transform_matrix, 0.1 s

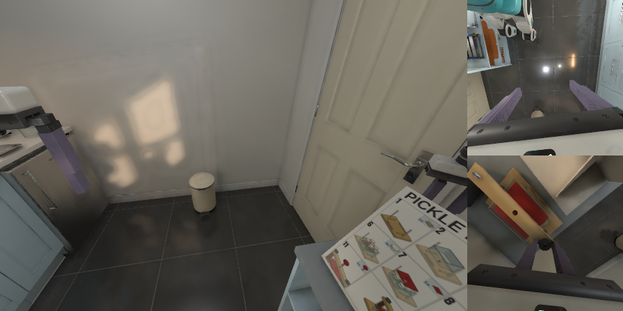R 500 -559 146, 1 0 -100, 61 79 1, 39. L 361 356 331, 0 0 -100, -29 96 0, 128. Base. Camera 160 3 528, 86 3 -51, 3 -100 0
right matrix: -0.789 0.614 0.007 0.500 0.614 0.789 0.005 -0.559 -0.003 0.008 -1.000 0.146; gripper: 0.039
left matrix: -0.957 -0.291 0.002 0.361 -0.291 0.957 0.000 0.356 -0.002 0.000 -1.000 0.331; gripper: 0.128
base: 0.000 0.000 0.000

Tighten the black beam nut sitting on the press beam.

right matrix: -0.790 0.614 -0.001 0.501 0.614 0.790 0.005 -0.559 0.004 0.003 -1.000 0.146; gripper: 0.024
